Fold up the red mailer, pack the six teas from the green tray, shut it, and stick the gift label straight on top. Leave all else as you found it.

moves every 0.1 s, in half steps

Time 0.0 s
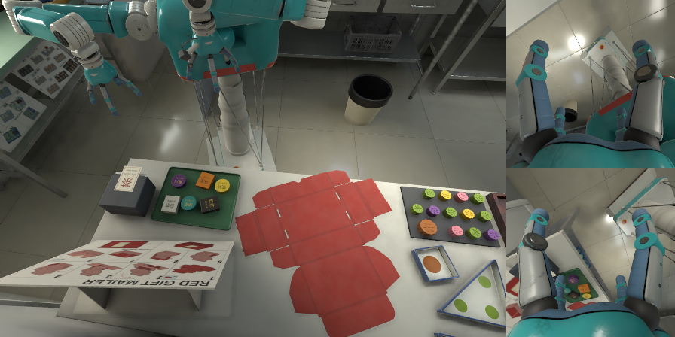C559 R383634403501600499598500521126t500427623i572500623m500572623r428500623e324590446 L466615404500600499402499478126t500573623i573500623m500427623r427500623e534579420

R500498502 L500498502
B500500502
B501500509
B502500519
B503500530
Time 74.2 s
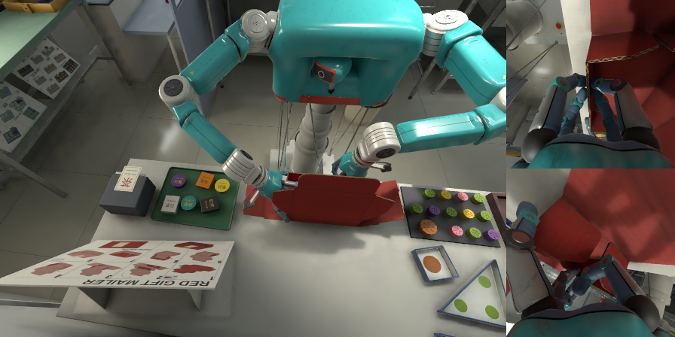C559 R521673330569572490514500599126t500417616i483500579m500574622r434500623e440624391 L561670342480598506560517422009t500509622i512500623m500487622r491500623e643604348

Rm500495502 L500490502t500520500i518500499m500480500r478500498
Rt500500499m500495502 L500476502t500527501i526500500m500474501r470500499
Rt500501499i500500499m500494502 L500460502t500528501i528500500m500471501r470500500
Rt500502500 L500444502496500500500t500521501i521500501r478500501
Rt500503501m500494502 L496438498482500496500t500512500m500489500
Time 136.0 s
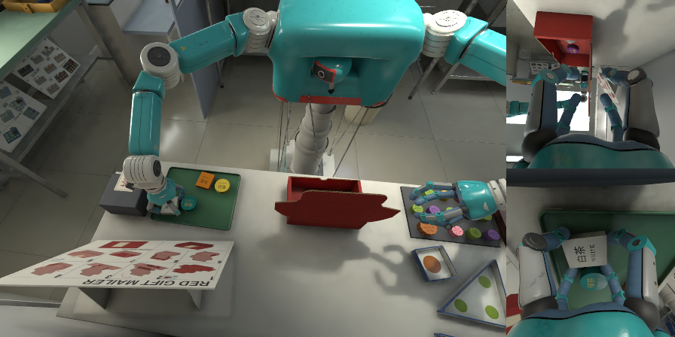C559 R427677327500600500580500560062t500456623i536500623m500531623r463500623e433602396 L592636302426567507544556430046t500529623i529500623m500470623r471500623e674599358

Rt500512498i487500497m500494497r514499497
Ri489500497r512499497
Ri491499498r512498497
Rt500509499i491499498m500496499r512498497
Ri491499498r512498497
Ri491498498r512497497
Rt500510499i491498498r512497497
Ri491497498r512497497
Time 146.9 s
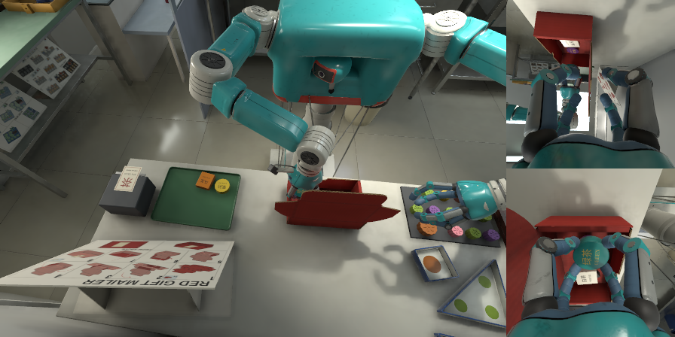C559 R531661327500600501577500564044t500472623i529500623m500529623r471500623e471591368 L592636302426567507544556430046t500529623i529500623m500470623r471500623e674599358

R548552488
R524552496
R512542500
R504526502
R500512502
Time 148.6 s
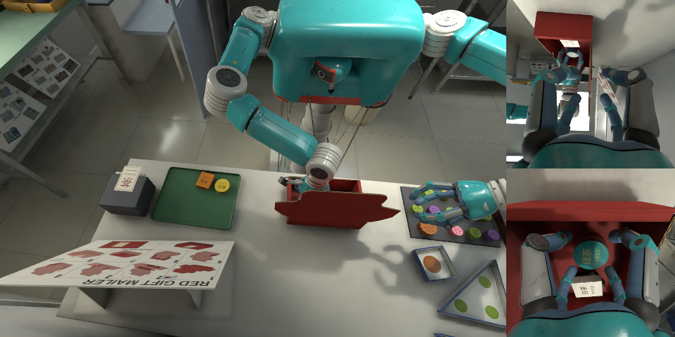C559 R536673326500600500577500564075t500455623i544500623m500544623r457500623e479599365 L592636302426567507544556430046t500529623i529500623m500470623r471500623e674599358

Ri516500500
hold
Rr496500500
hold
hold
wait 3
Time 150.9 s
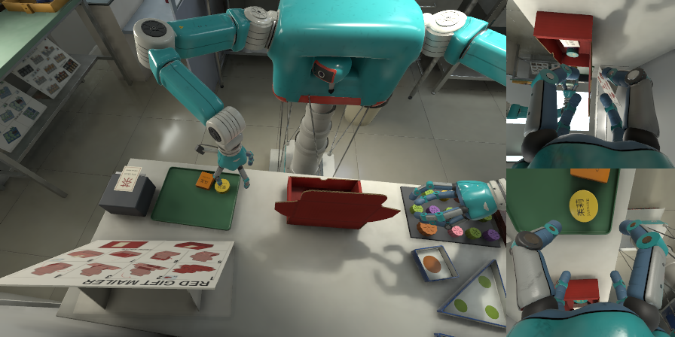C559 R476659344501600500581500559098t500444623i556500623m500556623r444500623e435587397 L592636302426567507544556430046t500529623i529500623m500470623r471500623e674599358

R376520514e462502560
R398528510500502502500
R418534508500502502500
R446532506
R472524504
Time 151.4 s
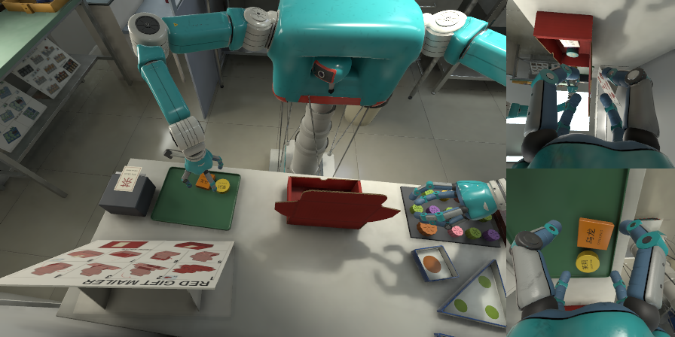C559 R454668346500600500582500558098t500444623i556500623m500556623r444500623e427590408 L592636302426567507544556430046t500529623i529500623m500470623r471500623e674599358

R490510502
R498500502
hold
hold
R500506496500502500500t500511500i492500500m500491500r508500500
R498518492t500515500i488500500m500488500r512500500
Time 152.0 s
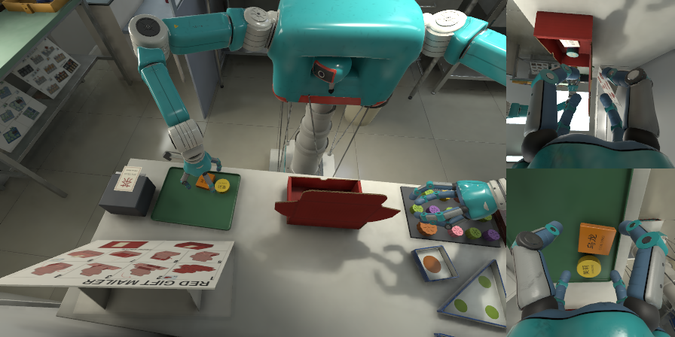C559 R453670345500600500582500557090t500449623i553500623m500552623r447500623e427591408 L592636302426567507544556430046t500529623i529500623m500470623r471500623e674599358

R498530492500502500500t500513500i488500500m500488500r512500500
R500534494500502500500t500506500i488500500m500488500r512500500
R500528498i488500500m500488500r512500500
R500518502t500501500i488500500m500488500r512500500
R500508506t500508500i501500500m500495500r512500500
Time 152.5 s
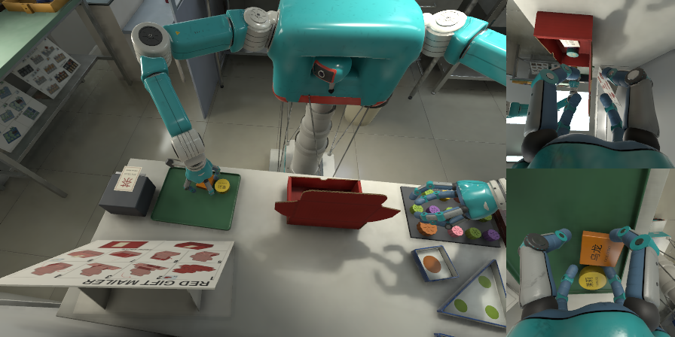C559 R453676344500600500583500556068t500458623i541500623m500539623r464500623e428594405 L592636303426567507544556430046t500529623i529500623m500470623r471500623e674599358

R500506508t500512500i501500500m500501500r512500500
R500506510t500512500r512500500
R500502510t500512500r505500500
R500498508t500502500i497500500m500497500r502500499
Rt500501499i491500499m500491499r507500497
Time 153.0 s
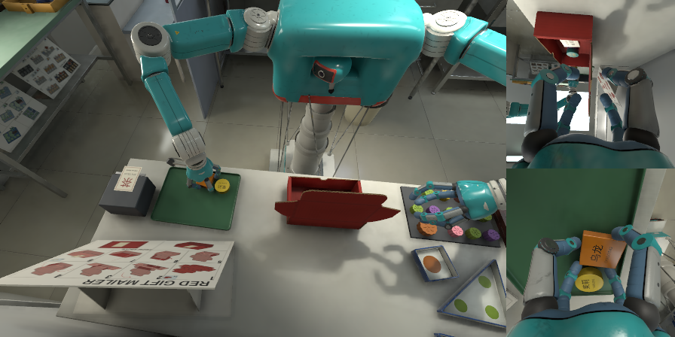C559 R453677345500600500583500556054t500473623i544500623m500540623r472500624e428594406 L592636302426567507544556430046t500529623i529500623m500470623r471500623e674599358

Rt500503497i485500498m500486497r512500495
Rm500487497
hold
hold
R500486502t500501500r507500498
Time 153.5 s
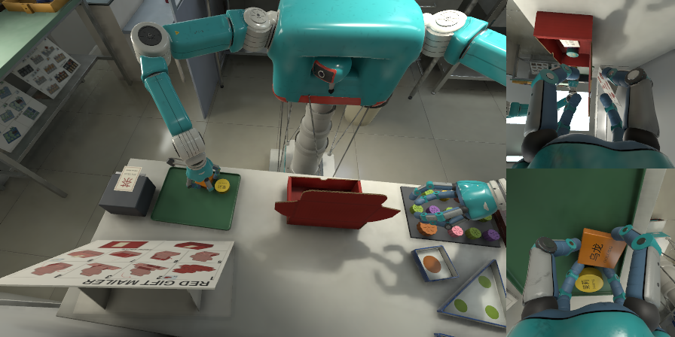C559 R453677345500600500583500556048t500474621i544500623m500536623r477500621e428594406 L592636302426567507544556430046t500529623i529500623m500470623r471500623e674599358

R502474502
R512460500
R528450498r506500498
R560448496500498500500
R588452494500494500500e522478468
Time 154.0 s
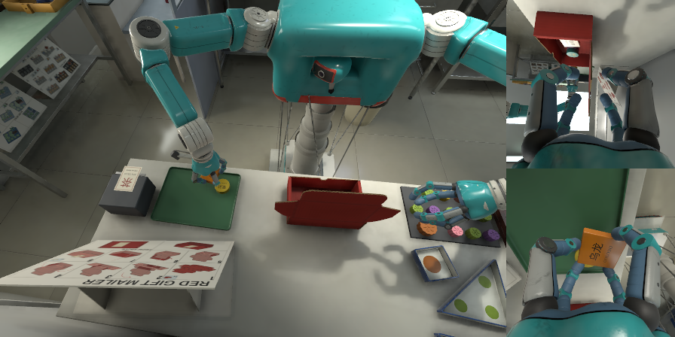C559 R462666345500600500582500557049t500474621i544500623m500536623r477500622e428591406 L592636302426567507544556430046t500529623i529500623m500470623r471500623e674599358

R610456492500494500500e534480450
R622458490500494500500m501490498e542486440
R624462486500494500500m501490498e552486434
R624468480500494500500m501491498
R622478468500494500500m501491498
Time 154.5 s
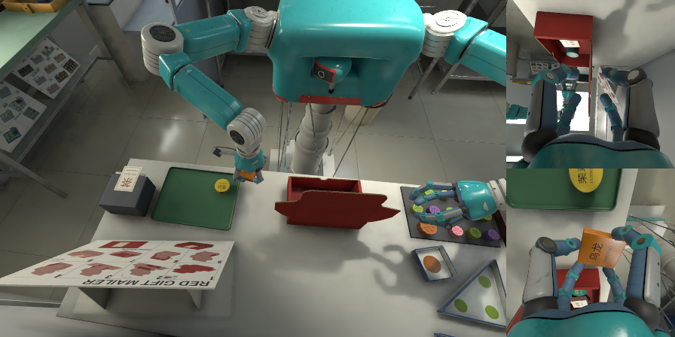C559 R495657340500600500579500562048t500474621i544500623m500536623r477500622e441586389 L592636302426567507544556430046t500529623i529500623m500470623r471500623e674599358

R620486456500494500500m501491498
R620494454m501491498
R624498458498498500500m501491498
R626500464498498500500m501491498
R628502470m502491498
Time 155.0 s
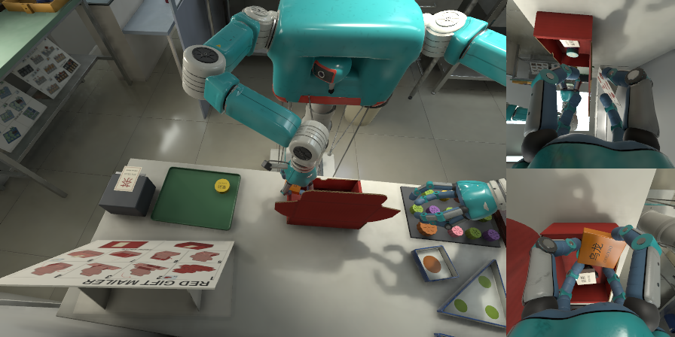C559 R528657328500600501577500564048t500474621i544500623m500536623r477500622e468589370 L592636302426567507544556430046t500529623i529500623m500470623r471500623e674599358

R626504474m502491498
R622506478m502491498
R608516482m502491498
R584526484m502491498
R552526488m502491498
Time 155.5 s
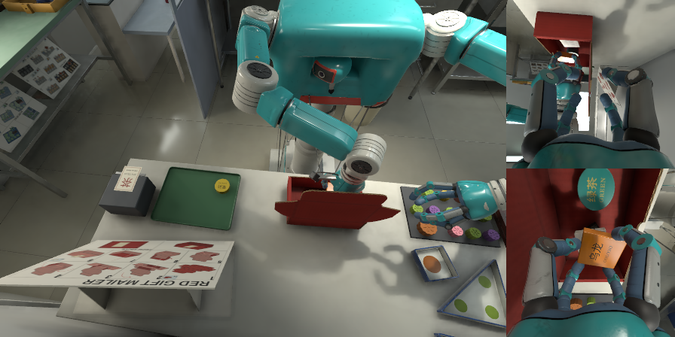C559 R555661323500600501577500564048t500474621i544500623m500536623r477500622e497595363 L592636302426567507544556430046t500529623i529500623m500470623r471500623e674599358

R526522494498500498500m502491498
R510512500m502491498
Rm502491498
R500498502m502491498
Rm502491498
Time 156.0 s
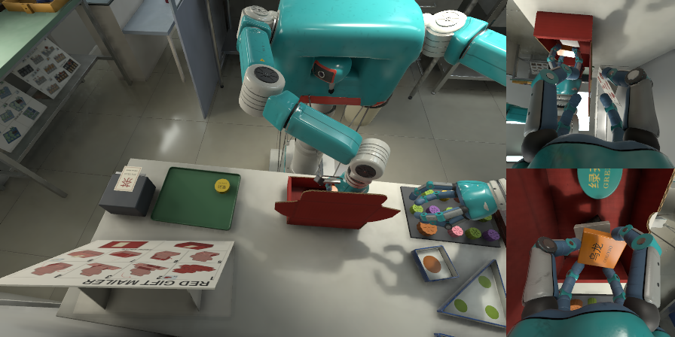C559 R559665322500600500577500564048t500474621i544500623m500536623r477500622e501598363 L592636302426567507544556430046t500529623i529500623m500470623r471500623e674599358

Rm502491498
Rm503491498
R500498502m503491498
R500504502m503491498
R500510500m503491498r505500498
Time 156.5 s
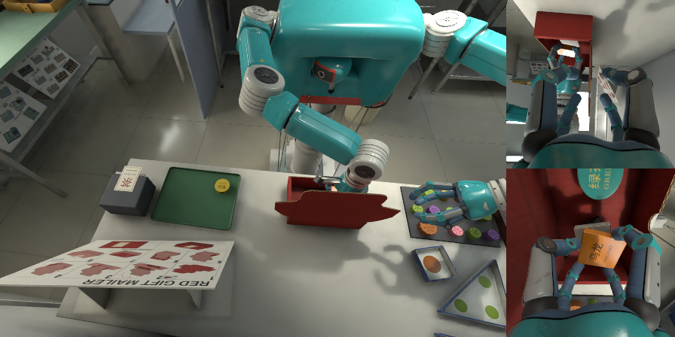C559 R558666322500600500577500564048t500474621i544500623m500536623r477500622e501598363 L592636302426567507544556430046t500529623i529500623m500470623r471500623e674599358

R500516500m503491498
R500516500m503491498
R500512500m503491498
R500506502m503491498
Rm503491498
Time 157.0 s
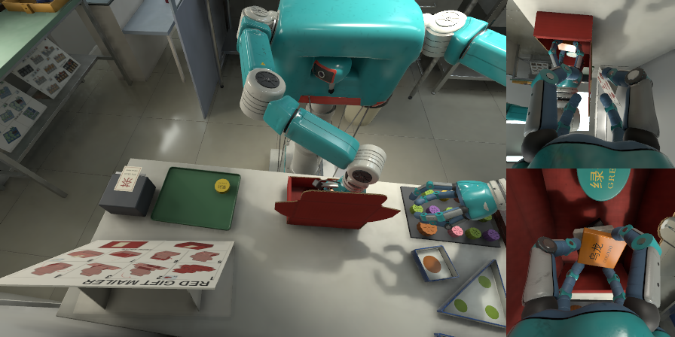C559 R558670321500600500577500564048t500474621i544500623m500536623r477500622e501601363 L592636302426567507544556430046t500529623i529500623m500470623r471500623e674599358

Rm503491498
Rm503491498
Rm503491498
Rt500501500i492500499m502495499r502500499
Rt500499500i499500500m500499500r501500500
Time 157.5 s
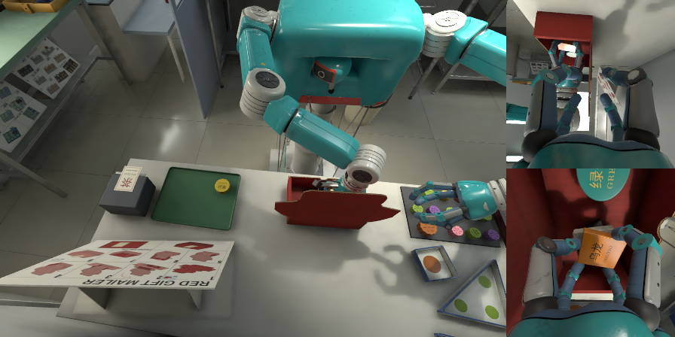C559 R558670321500600500577500564049t500474622i545500623m500536623r477500622e501601363 L592636302426567507544556430046t500529623i529500623m500470623r471500623e674599358

Rt500498500i501500500m500502500r498500500
Rt500497500i502500500m500503500r497500500
Rt500496500i503500500m500504500r496500500
Rt500489501i507500500m500508500r487500501
Rt500481501i515500500m500516500r477500501
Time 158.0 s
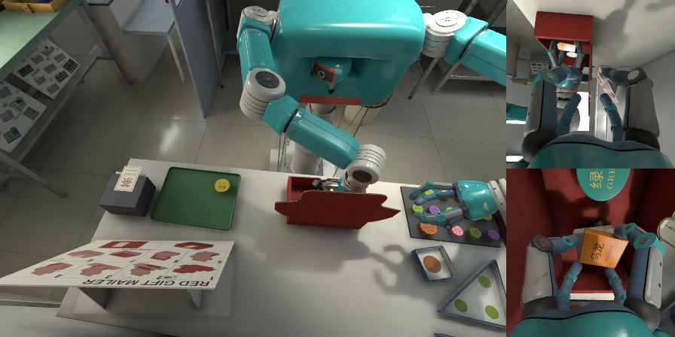C559 R558669321500600500577500564062t500466622i550500623m500542623r470500622e501601363 L592636302426567507544556430046t500529623i529500623m500470623r471500623e674599358

Rt500482501i511500500m500512500r478500501
Ri505500499m500506500
Ri498500499
Ri495500500m500499500
Ri494500500
Ri493500500r499500500
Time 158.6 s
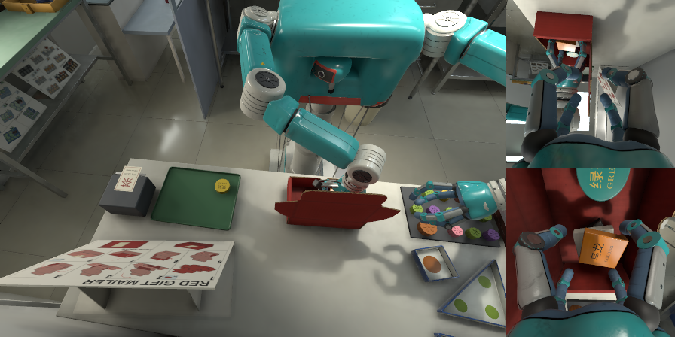C559 R558669321500600500577500564086t500451623i555500623m500550623r451500623e501601363 L592636302426567507544556430046t500529623i529500623m500470623r471500623e674599358

hold
hold
hold
R500486502
R498470502
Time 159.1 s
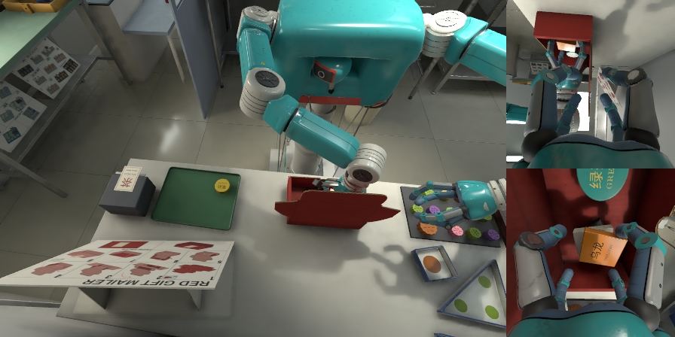C559 R558668321500600500577500564086t500451623i550500623m500550623r451500623e501600363 L592636302426567507544556430046t500529623i529500623m500470623r471500623e674599358

R484456506
R462450512
R428456518
R394470528
R372482534e378468526
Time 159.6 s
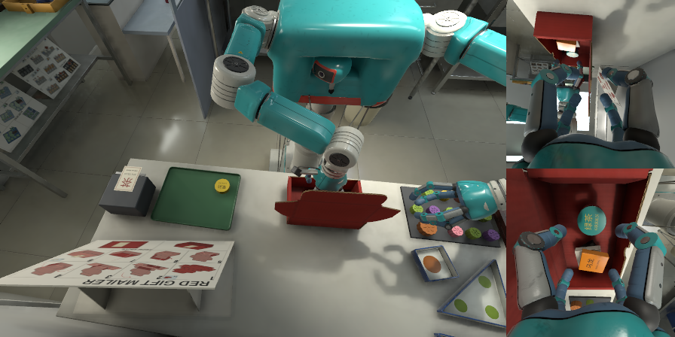C559 R540658326501600500577500564086t500451623i550500623m500550623r451500623e484592365 L592636302426567507544556430046t500529623i529500623m500470623r471500623e674599358

R362486538
R364488540
R362492542
R362496540502502502500
R364502538502504500500
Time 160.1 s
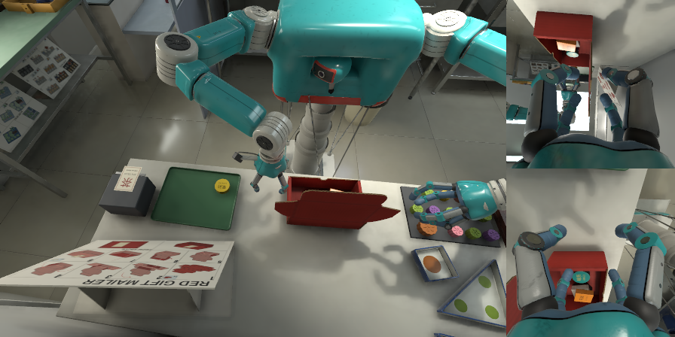C559 R503657337500600500577500563086t500451623i550500623m500550623r451500623e451587380 L592636302426567507544556430046t500529623i529500623m500470623r471500623e674599358

R366510532502506500500
R366520522500506500500
R380530514
R402538512500502500500
R430536508
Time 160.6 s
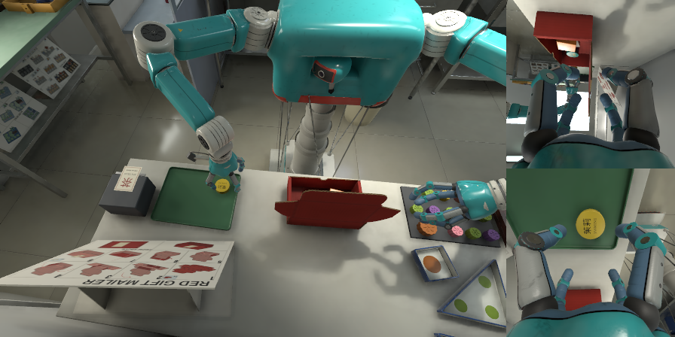C559 R471665341501600500580499561086t500451623i550500623m500550623r451500623e433590398 L592636302426567507544556430046t500529623i529500623m500470623r471500623e674599358

R456530504e490504514
R480518502e498504502
R494504502e500500500
Re500500500
hold
hold
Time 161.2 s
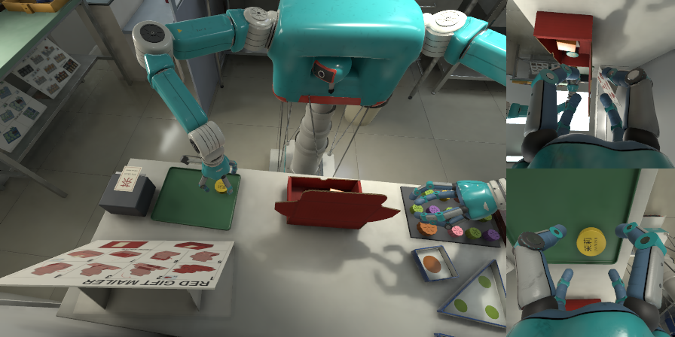C559 R467668342501600500580500561086t500451623i550500623m500550623r451500623e431591400 L592636302426567507544556430046t500529623i529500623m500470623r471500623e674599358

R500508502t500507500i491500500m500491500r509500500
R500522502t500510500i487500500m500488500r512500500
R500534502t500510500m500488500r512500500
R500536502t500511500i488500500m500488500r512500500
R502526502t500511500i488500500m500488500r512500500
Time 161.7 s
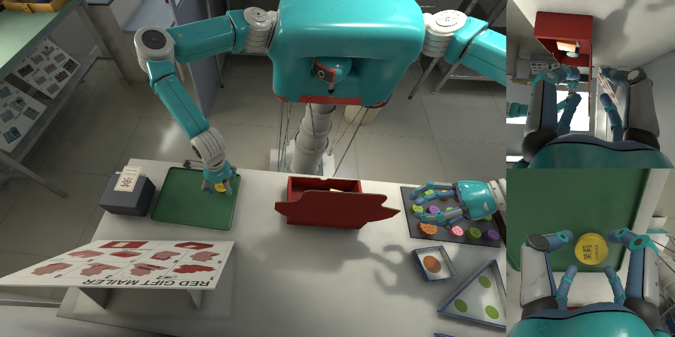C559 R467675342500600500580500560063t500462623i538500623m500538623r463500623e432594399 L592636302426567507544556430046t500529623i529500623m500470623r471500623e674599358

R502514502t500511500i488500500m500488500r512500500
Rt500512500i488500500m500488500r512500500
Rt500501500i498500500m500498500r502500500
Rt500502498i494500497m500494497r507500497
Rt500506497i489500495m500489495r512500495
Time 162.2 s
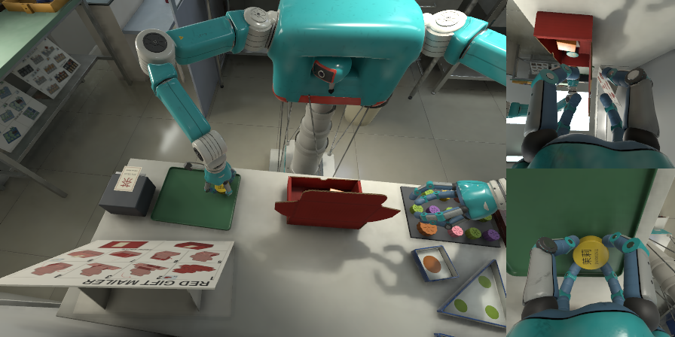C559 R467677342500600500580500561046t500470623i530500624m500530624r471500624e432595398 L592636302426567507544556430046t500529623i529500623m500470623r471500623e674599358

Rr511500496
Rt500506498m500490497
hold
hold
R500484502
R504468502
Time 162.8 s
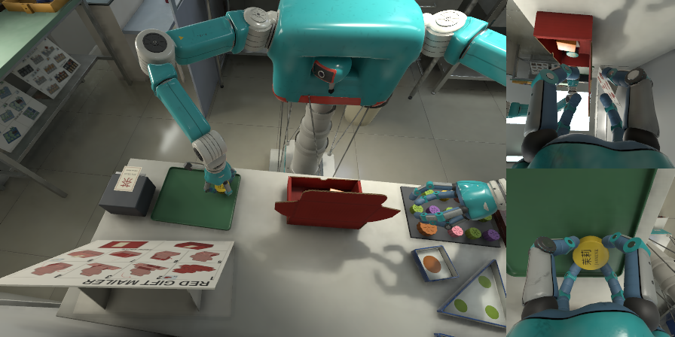C559 R467676342500600500580500560045t500471622i529500622m500529622r471500623e432595399 L592636302426567507544556430046t500529623i529500623m500470623r471500623e674599358

R522450500
R546438498
R578434494500498502500
R604438490502496502500
R622448484500494500500e560478436
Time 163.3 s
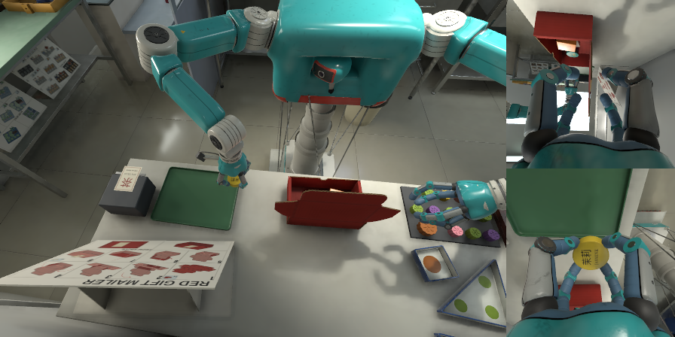C559 R483661340500600500579500562045t500471622i529500622m500529622r471500623e437589393 L592636302426567507544556430046t500529623i529500623m500470623r471500623e674599358

R628462478e572484430
R630478472500496500500e588492424
R632490464e600504424
R628502460
R620512462
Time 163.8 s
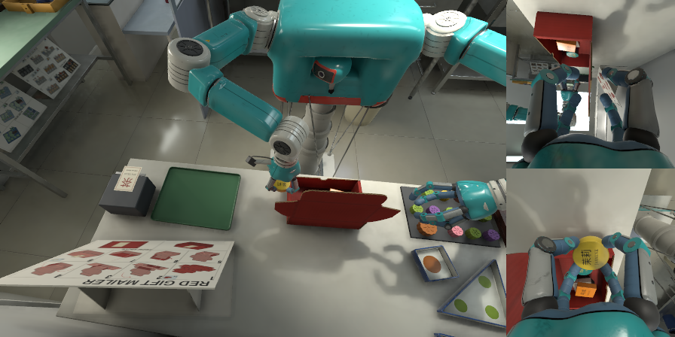C559 R518657331500600501577500564045t500471622i529500622m500529622r471500623e462588373 L592636302426567507544556430046t500529623i529500623m500470623r471500623e674599358

R600526470
R576536480
R546540490
R520536496
R506526500
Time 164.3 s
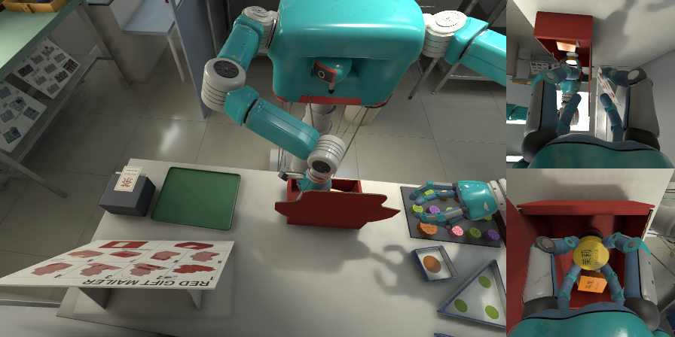C559 R536667326500600501577500564045t500471622i529500622m500529622r471500623e478595366 L592636302426567507544556430046t500529623i529500623m500470623r471500623e674599358

R502512502
R500502502
hold
hold
R500498502t500504499i492500498m500493498r508500497
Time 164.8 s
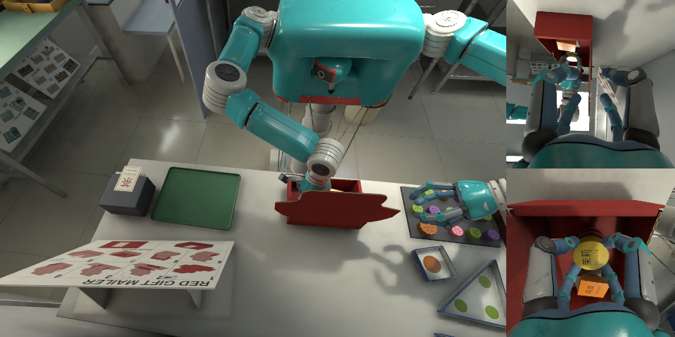C559 R536669326500600500577500564045t500471622i529500622m500529622r471500623e479596366 L592636302426567507544556430046t500529623i529500623m500470623r471500623e674599358

Rt500501499i497500499m500498499r503500499
Rt500499500i501500500m500501500r499500500
Rt500498500i502500500m500502500r498500500
Rt500497500i503500500m500503500r497500500
Rt500496500i504500500m500504500r496500500
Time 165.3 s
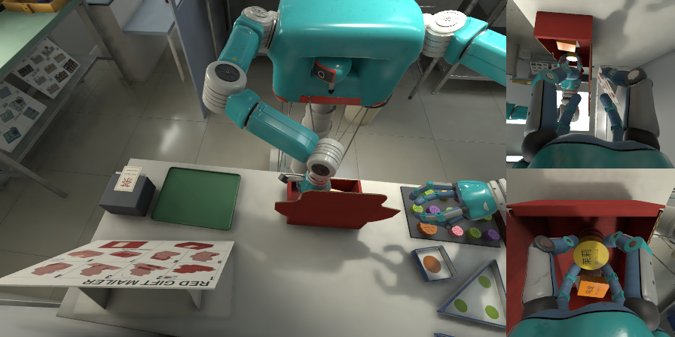C559 R536669326500600500577500564049t500469622i531500623m500531623r469500623e479597366 L592636302426567507544556430046t500529623i529500623m500470623r471500623e674599358

Rr495500500
Rt500497500i503500500m500503500
R500496502i502500500
R500492502i502500500m500502500
R498484502t500499500r499500500
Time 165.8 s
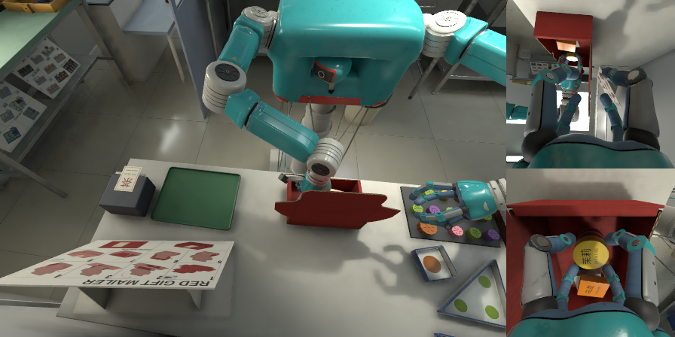C559 R536668326500600500577500564057t500465622i535500623m500535623r464500623e479596366 L592636302426567507544556430046t500529623i529500623m500470623r471500623e674599358

R490468504
R478454508
R448450518
R418454526500500496500
R398460526500500486500
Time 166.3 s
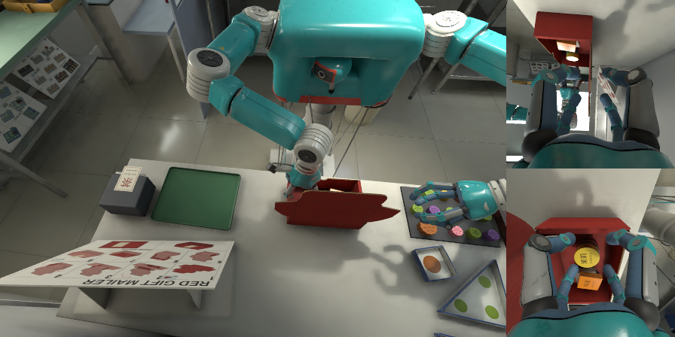C559 R525658329501600500577499564058t500464622i536500623m500536623r464500623e467590370 L592636302426567507544556430046t500529623i529500623m500470623r471500623e674599358

R392464520498500472500
R400460504498500456500
R416454486498500444500
R436448462496500438500
R454448442494500436500
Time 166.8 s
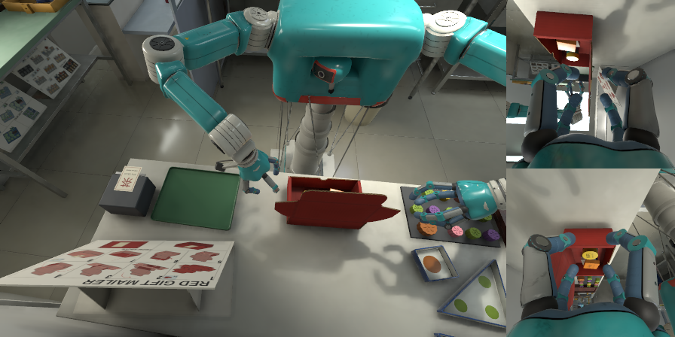C559 R502646327542591497570470564059t500464622i536500623m500536623r464500623e439594389 L592636302426567507544556430046t500529623i529500623m500470623r471500623e674599358

R478454430496502442500 L498502500498502500500
R498464430498506452500 L494506500
R512476444500506466500 L490508500496502500500
R514488466500504480500 L490508502496502500500
R508494486500502490500 L492504504
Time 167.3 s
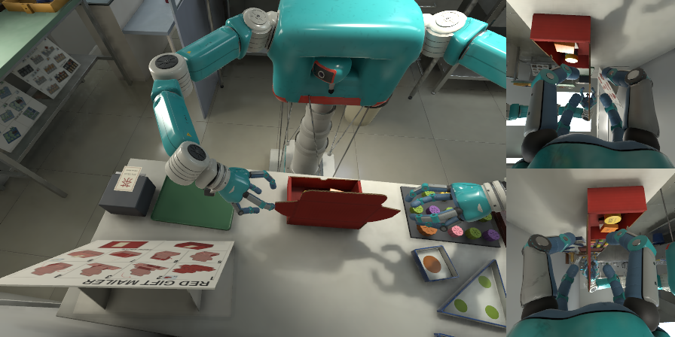C559 R501638311573568493556446563059t500464622i536500623m500536623r464500623e442603385 L590638302426567507543554428046t500529623i529500623m500470623r471500623e673600357

hold
hold
hold
R506502500t500504500i496500500m500496500r505500500 L496502502t500496500i496500500m500505500r505500500
R512506500 L490506502
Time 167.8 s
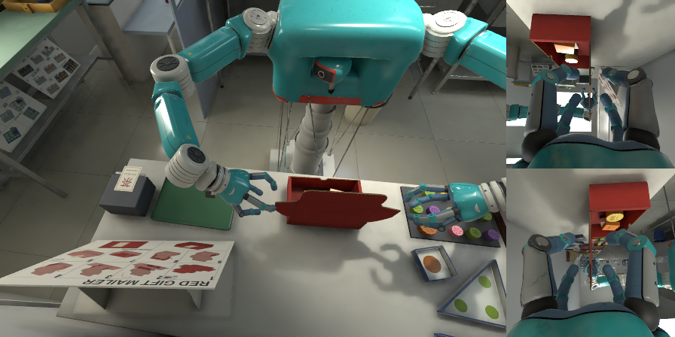C559 R501638311574567492555446563058t500465622i536500623m500536623r464500623e443604384 L590639302426567507542554427045t500529623i529500623m500471623r471500623e672601357

R518514500i496500500 L484514502t500496500i496500500m500506500r505500500
R524520498t500503500i496500500m500496500r505500500 L478520504t500496500i496500500m500506500r505500500
R528524498500498500500t500503500i496500500m500496500r505500500 L472524506500502500500t500496500i496500500m500506500r505500500
R528524498t500503500i496500500 L470524504t500496500i496500500m500506500r505500500
R524520498500498500500t500503500i496500500m500496500r505500500 L476520504t500496500i495500500m500506500r505500500
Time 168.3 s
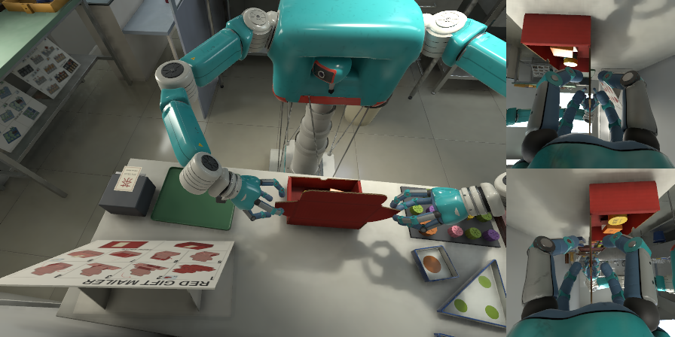C559 R507643310574567493555445563047t500470622i530500623m500530623r471500623e446607382 L584644303426567507542554427031t500523623i523500623m500478623r478500623e668604355

R518514500t500503500i496500500m500496500r505500500 L484514504t500496500i495500500m500506500r505500500
R510506502t500503500i496500500 L492506502500500500500t500496500i495500500m500506500r505500500
R504500502t500503501i496500500m500496500r505500500 L496500502t500496500i495500500m500506500r506500500
Rt500503501i496500500m500496500r505500500 Lt500496500i495500500m500506499r506500499
Rt500503500i496500500r505500500 Lt500496500i495500500m500506499r506500499
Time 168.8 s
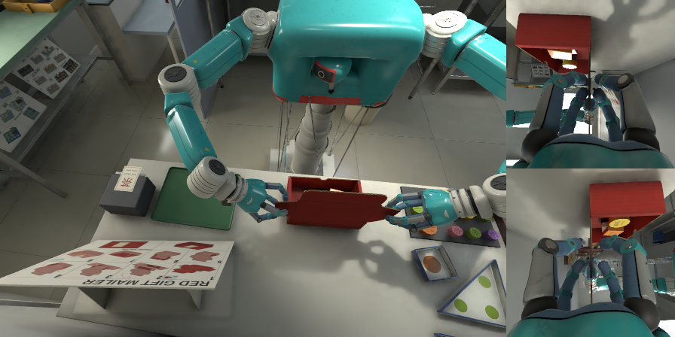C559 R510647309574567494555445563037t500475623i524500623m500525623r478500623e447608381 L581647303426567508542555427016t500516623i516500623m500487624r486500623e667605354

Rt500505500i496500500m500496500r505500500 Lt500496500i495500500m500506499r506500500
Rt500505500i496500500m500496500r505500500 Lt500496500i495500500m500501500
Ri496500500r505500500 Lt500496500i495500500r505500500
Rt500505500i496500500m500496500r505500500 L500498502t500496501i495500500r500500499
Rt500505500i496500500m500496500r505500500 Lt500495500i494500499
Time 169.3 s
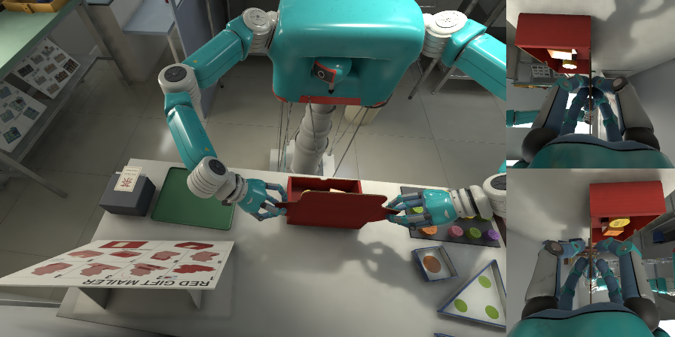C559 R510647309574567494555445563026t500481623i519500623m500520623r485500623e447608381 L581647303426567508542554427008t500511623i511500624m500489624r491500624e667605354

R500498502t500505500i496500500m500496500r505500500 Lt500495500i499500499r499500499
Rt500505500i496500500m500496500r505500500 Lt500497498i495500497m500505497r507500497
Rt500505500i496500500m500496500r505500500 Lt500493495i488500493m500512494r513500494
Rt500505500i495500500m500496500r506500500 Lt500490492i482500489m500517490r518500490
Rt500505500i495500500m500496500r506500499 Lt500489493i482500489r516500491
